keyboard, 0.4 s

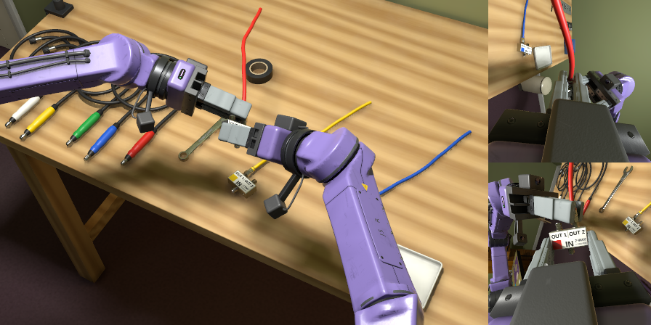R -68 812 681, -67 42 61, 66 71 24, 54. L -69 809 732, 90 33 -29, 22 -91 -36, 11. Camera 1865, -6 79 61, 100 8 0

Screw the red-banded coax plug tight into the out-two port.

R> x10 L> d3 f1 w1 k1 e9 l24 x3
